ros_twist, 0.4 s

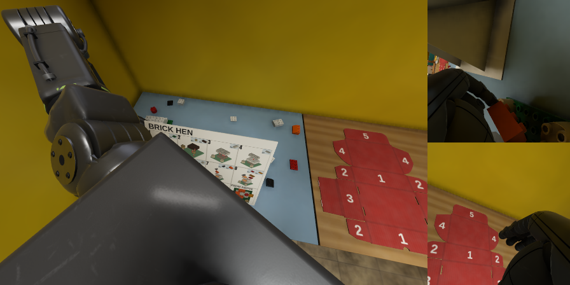R 462 -331 1262, 0 0 -100, 100 0 0, 81, tips 13 -10 103, 18 89 104, 3 90 105, -11 90 102, -24 88 86. L 201 526 890, 45 1 -90, 0 100 1, 30, tips 12 -10 104, 13 -67 105, 5 -38 54, -9 -36 48, -18 -34 44. Base. Head 40 61. Camera 102 43 1488, 36 31 -88, 65 -76 0

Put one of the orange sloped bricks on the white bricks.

right_twist: {linear: {x: 0.000, y: -0.001, z: 0.000}, angular: {x: 0.00, y: 0.00, z: 0.00}}
right_gripper: {position: 0.081}
right_thumb: {thumb_x: 0.000, thumb_y: 0.000, thumb_z: 0.000}
right_index: {index_x: 0.000, index_y: 0.000, index_z: 0.000}
right_middle: {middle_x: 0.000, middle_y: 0.000, middle_z: 0.000}
right_ring: {ring_x: 0.000, ring_y: 0.000, ring_z: 0.000}
right_little: {little_x: 0.000, little_y: 0.000, little_z: 0.000}
left_twist: {linear: {x: -0.011, y: -0.004, z: 0.041}, angular: {x: 0.00, y: 0.00, z: 0.00}}
left_gripper: {position: 0.015}
left_thumb: {thumb_x: 0.000, thumb_y: 0.000, thumb_z: 0.000}
left_index: {index_x: 0.000, index_y: 0.000, index_z: 0.000}
left_middle: {middle_x: 0.000, middle_y: 0.000, middle_z: 0.000}
left_ring: {ring_x: 0.000, ring_y: 0.000, ring_z: 0.000}
left_little: {little_x: 0.000, little_y: 0.000, little_z: 0.000}
cmd_vel: {linear: {x: 0.000, y: 0.000}, angular: {z: 0.000}}
head: {pan: 0.00, tilt: 0.00}
